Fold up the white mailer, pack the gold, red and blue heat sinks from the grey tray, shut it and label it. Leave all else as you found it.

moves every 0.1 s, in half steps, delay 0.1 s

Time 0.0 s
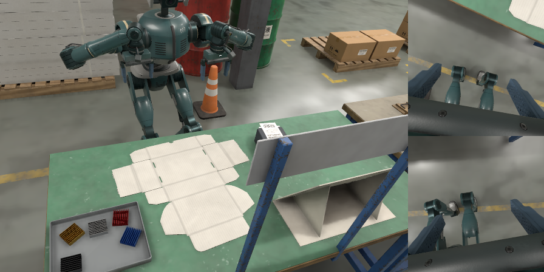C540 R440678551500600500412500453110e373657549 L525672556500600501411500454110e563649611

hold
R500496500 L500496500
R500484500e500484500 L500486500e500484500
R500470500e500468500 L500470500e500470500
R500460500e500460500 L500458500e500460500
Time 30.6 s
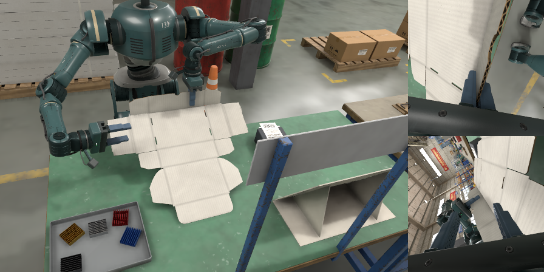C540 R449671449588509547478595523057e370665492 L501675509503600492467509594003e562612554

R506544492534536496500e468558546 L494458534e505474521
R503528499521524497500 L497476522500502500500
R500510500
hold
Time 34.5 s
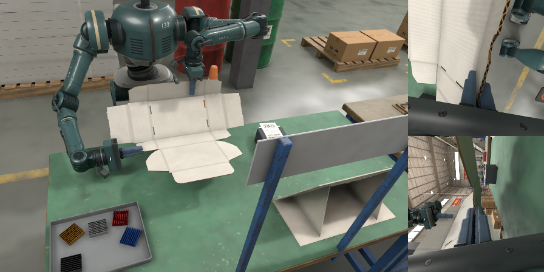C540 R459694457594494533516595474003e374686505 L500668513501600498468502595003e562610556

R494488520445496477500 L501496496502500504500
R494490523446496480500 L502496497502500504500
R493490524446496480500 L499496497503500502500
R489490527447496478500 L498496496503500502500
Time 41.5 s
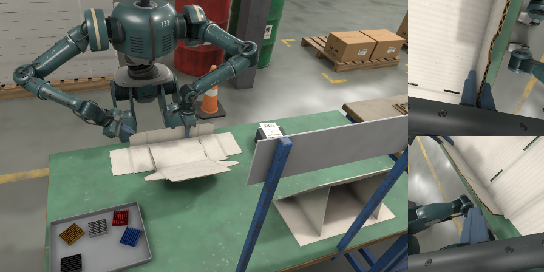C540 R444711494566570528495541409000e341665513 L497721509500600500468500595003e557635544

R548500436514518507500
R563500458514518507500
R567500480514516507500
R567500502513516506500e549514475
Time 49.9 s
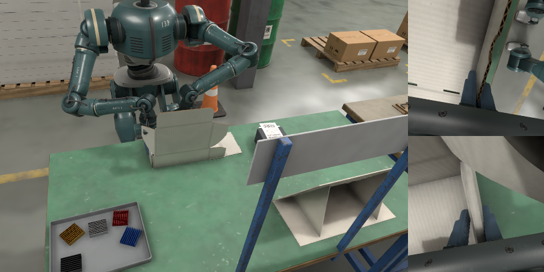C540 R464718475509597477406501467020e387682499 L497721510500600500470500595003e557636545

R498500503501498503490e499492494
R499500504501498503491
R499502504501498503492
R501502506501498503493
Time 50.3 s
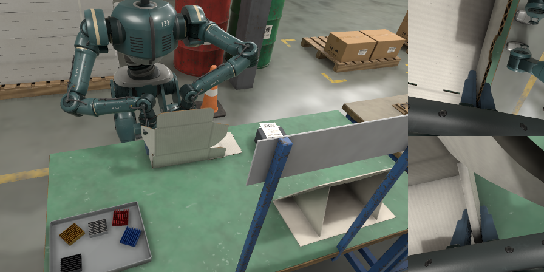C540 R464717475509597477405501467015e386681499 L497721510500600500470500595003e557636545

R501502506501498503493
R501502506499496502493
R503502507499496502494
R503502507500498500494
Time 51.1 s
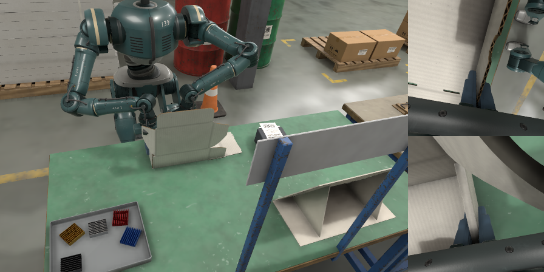C540 R463717475507597477405500468009e387681499 L497721510500600500469500595003e557636545

hold
hold
R507500505487496494507
R506502502473496489500
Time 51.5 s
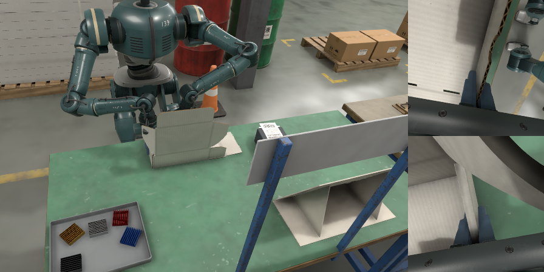C540 R463717474508596475405499468009e386681499 L497721510500600500469500595003e557636545

R507502500466498486500
R507502500466498486500
R505510503473496489500
R503518507484496492500
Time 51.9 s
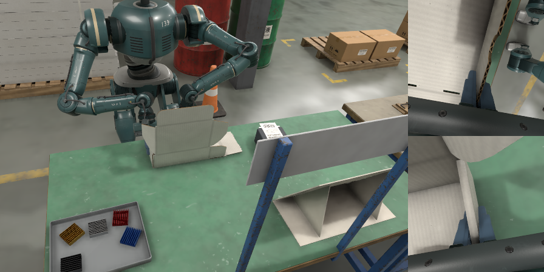C540 R464717473515587453405499468010e382683501 L497721510500600500469500595003e557636545

R503524509
R502526511
R503530509
R503530509
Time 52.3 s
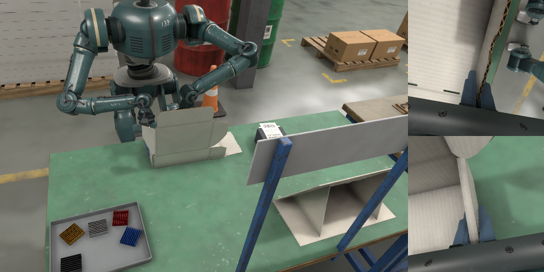C540 R464718473517584448405499468010e380684503 L497721510500600500469500595003e557636544

R503530509
hold
R502528508498496499500
hold
hold
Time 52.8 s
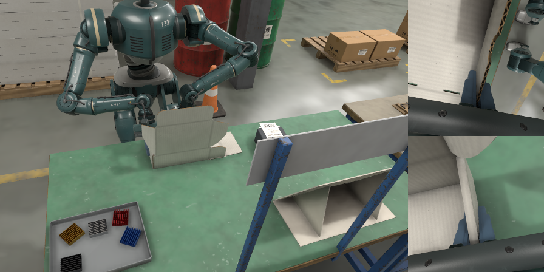C540 R464719473517584449405500468010e380684503 L497721510500600500469500595003e557636545

R502514508498496499490
R503502507 L500504493500498500519
R504498508
hold
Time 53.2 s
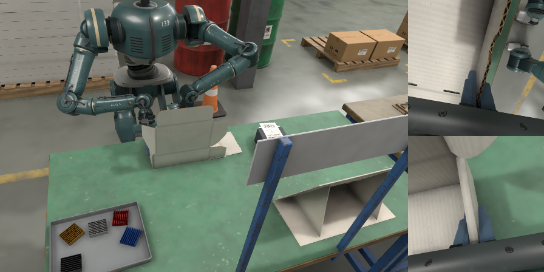C540 R464719473516584449405499468010e381684503 L497721510500600501469499595003e557636545

hold
hold
hold
hold
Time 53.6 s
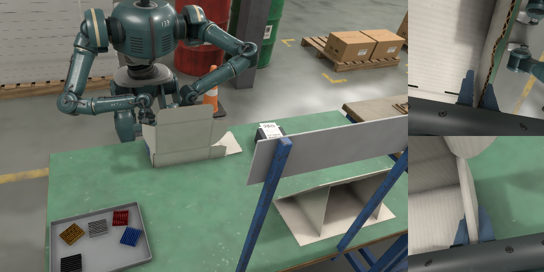C540 R464718474517584448406499467009e380684503 L497721509500600501469499595013e557636544

hold
L502492501
L511460505
Re500500500 L523426509499496502500e529454529
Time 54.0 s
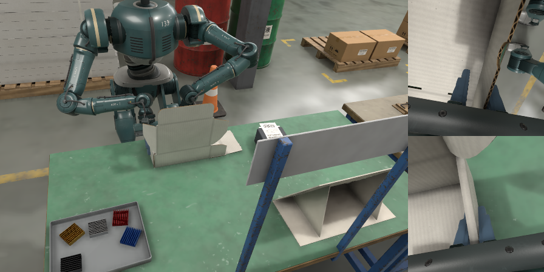C540 R464718474518584449406500466009e380684503 L498721509500600500468500595022e557636544

L533412508493478514500e550452561
R497500498e493494495 L543416508486460527478
R482502488498496499500 L554436506490448532500
R465500476500492500500 L559460502498444535500
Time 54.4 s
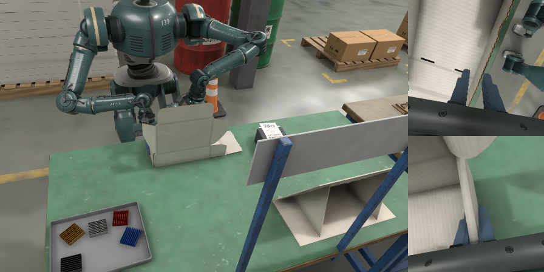C540 R464718474518584449406500466009e380683503 L505703510490599494453501588018e567627558

R457500468498490499500 L561472488501444537500e536504590
R457500468498492499500 L561484478502446536500
R458500469500492500500 L558492465501444534500
R458500469500492500500 L552500456501444534500
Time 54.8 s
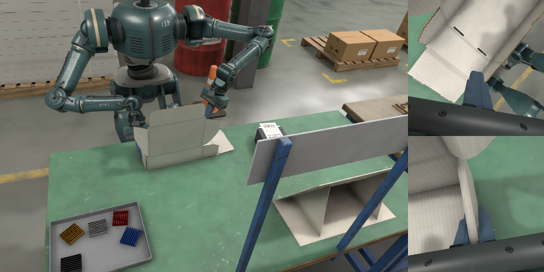C540 R456718468522584450408500460009e369680503 L518696508468594485422484561000e576629578

R458500469497492501500 L547508449500444536500
R461500471497492501500 L540514445500444536500
R475502483500494500500 L533520440501446534500
L527524439501446534500e497520491
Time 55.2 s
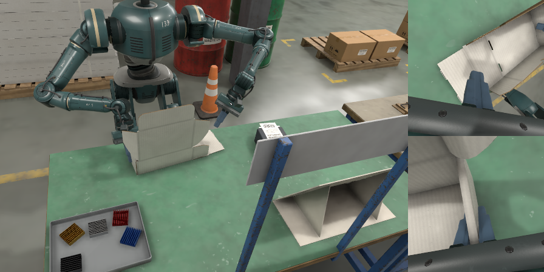C540 R447718462525584451411500454009e359675504 L528697497454583469411460523000e577634583

L522528440501444534500e496518488
L514532440501444534500
L506538441501444534500
L503536446500448532500
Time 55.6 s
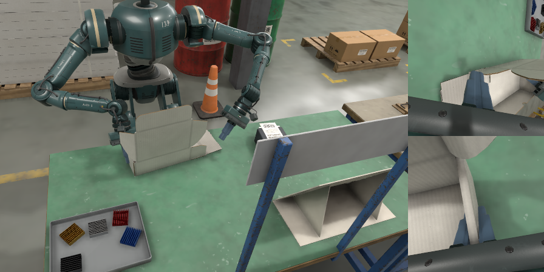C540 R446718461525584452411500453009e358674504 L533704481452570447426435482000e576641579

L500522468499468519500
L500508490
L500500500499500502500
hold
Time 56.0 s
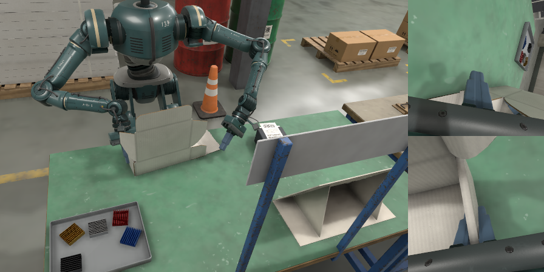C540 R446718461525584452411500453009e358674504 L533708476455564438439427468000e575643577

hold
L467510492
L435520482
L424522480500504500500e480488440
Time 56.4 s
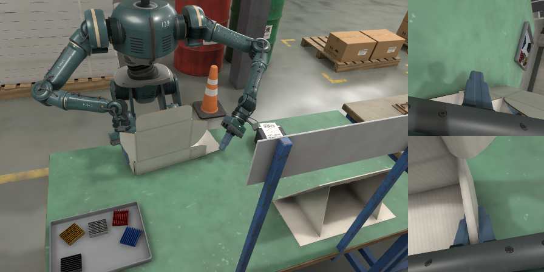C540 R446718461525584452412500453009e358674504 L529710475454564438440427468000e574643573

L431520487e481480446
L454514522e494468477
L473508557e509462511
L479502556e512494528
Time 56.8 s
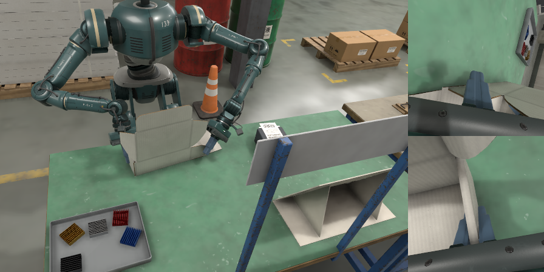C540 R446718461525584453411500453009e358674504 L517714475454564439439427469000e571639566

L474506538e511528534
L473508530501500498500e508540534
L466508528
L448508523
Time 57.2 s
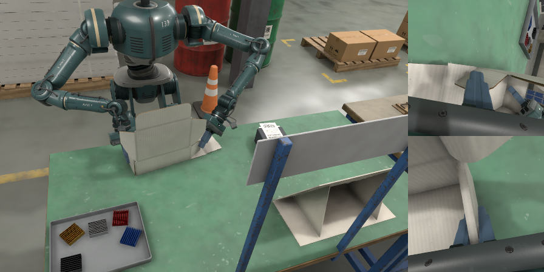C540 R446718461526584453412501453009e358674504 L512714485454564439439427469000e574642573

R499500497 L429510512
L424510491
L430508472
L446504456
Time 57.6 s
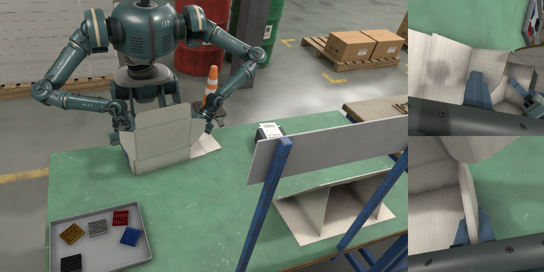C540 R446718461526584453412500453009e358674504 L498716487454564439439427469000e571655573

L461502444
L478500437e472494442
L497490444498504499500e482474452
L522456493491520492500e518430488
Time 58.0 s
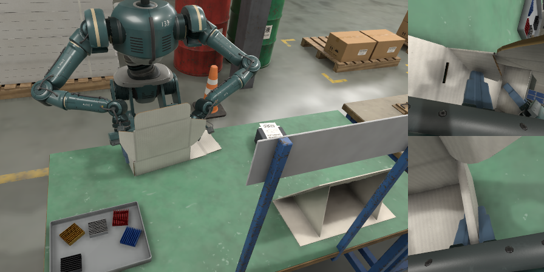C540 R445718461525584452411500454009e358674504 L489717475454564439439427469000e563658560

L540430544487534487500
L544436564487536487500
L539454563489532488500
L537466566489530488500e532454563
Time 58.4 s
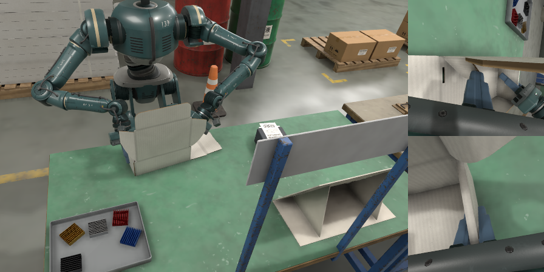C540 R446718461526584452411501454009e358674504 L495705480447564444429431489000e570639562

L537474584489534485500e537498595
L537482602487540484500e533516612
L529496614487542484500
L515510619487544484500
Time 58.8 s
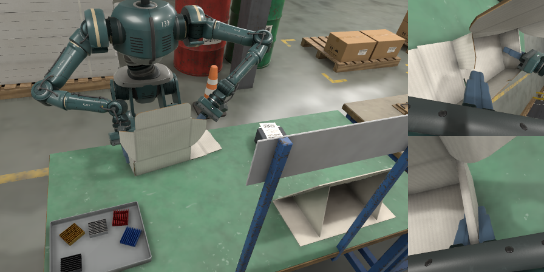C540 R446718461525584452411501454009e358674504 L504699498441565452422439514000e577635581

L489530611485544483500
L463548593485544483500
L438562548485544483500
L430564496489540485500e489524406
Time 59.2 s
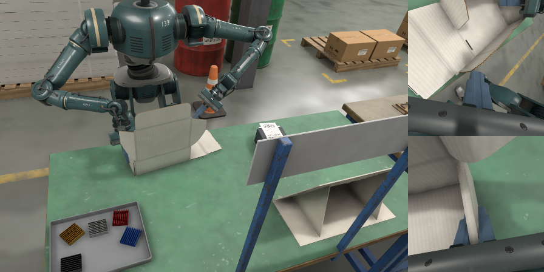C540 R446718461525584452411500454009e358674504 L502705521435568465425452546000e579638597

L477540455500518493500
L532512435509496501500
L535498427514486505500
L511496423515482506500
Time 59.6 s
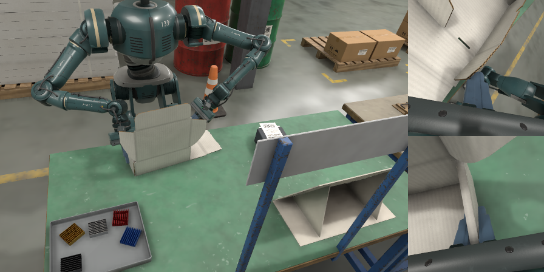C540 R446718461525584452411500454009e358674504 L498714513434570473430456556000e576643579

L487496426514482507500e481498436
L470498438514484507500e476498433
L453498451514484505500
L441498462514482505500
